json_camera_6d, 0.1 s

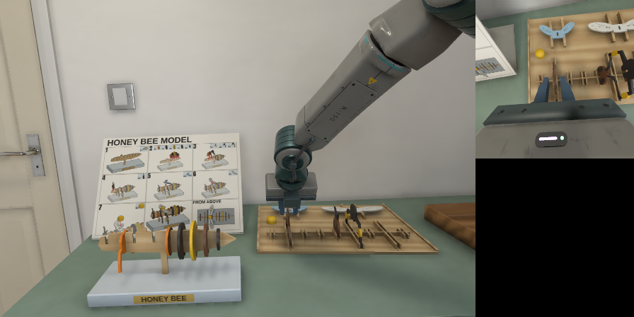R 128 127 736, 9 66 75, 99 -3 -10, 22. Base. Camera 355, -4 -98 -18
{"arm": {"position": [0.128, 0.127, 0.736], "rotation": [0.040, -0.751, 0.659, 0.995, -0.031, -0.096], "gripper": 0.022}, "base": [0.000, 0.000, 0.000]}

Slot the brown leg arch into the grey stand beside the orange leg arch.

{"arm": {"position": [0.129, 0.144, 0.739], "rotation": [0.041, -0.751, 0.659, 0.995, -0.031, -0.097], "gripper": 0.022}, "base": [0.000, 0.000, 0.000]}
